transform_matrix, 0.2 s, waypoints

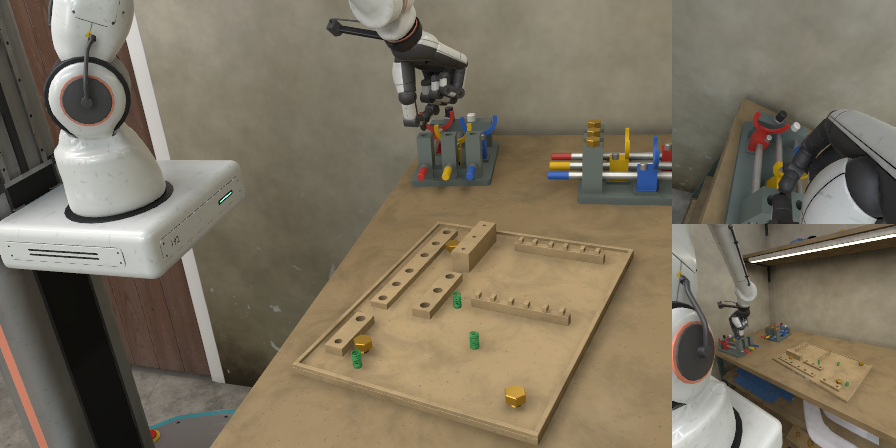R 459 402 117, -1 -1 -100, 30 96 -1, 0, tips 25 52 155, 26 78 157, 9 64 89, -14 60 80, -31 60 72. Base. Camera 798 -847 541, -36 83 -42, 93 34 -13
matrix: -0.955 0.296 -0.006 0.459 0.296 0.955 -0.009 0.402 0.003 -0.010 -1.000 0.117; gripper: 0.000; thumb: 0.025 0.052 0.155; index: 0.026 0.078 0.157; middle: 0.009 0.064 0.089; ring: -0.014 0.060 0.080; little: -0.031 0.060 0.072
base: 0.000 0.000 0.000

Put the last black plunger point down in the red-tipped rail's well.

matrix: -0.955 0.296 -0.005 0.459 0.296 0.955 0.002 0.405 0.005 0.001 -1.000 0.112; thumb: 0.025 0.058 0.152; index: 0.027 0.071 0.154; ring: -0.014 0.060 0.079
